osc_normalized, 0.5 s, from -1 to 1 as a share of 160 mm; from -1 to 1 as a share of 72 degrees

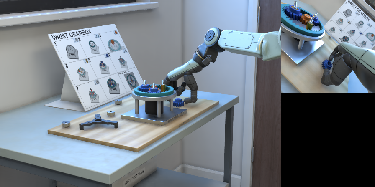R 490 -35 19, 2 1 -100, 95 32 2, 23, tips 22 26 129, 22 85 130, 8 53 89, -14 48 79. Camera -422 1288 451, 62 -75 -24, -78 -63 -2

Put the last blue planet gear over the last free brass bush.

[0.000, 0.000, 0.000, 0.000, 0.000, 0.000, 0.69, -0.001, 0.023, -0.004, 0.004, -0.019, -0.007, 0.000, 0.000, -0.015, 0.000, 0.000, -0.010]
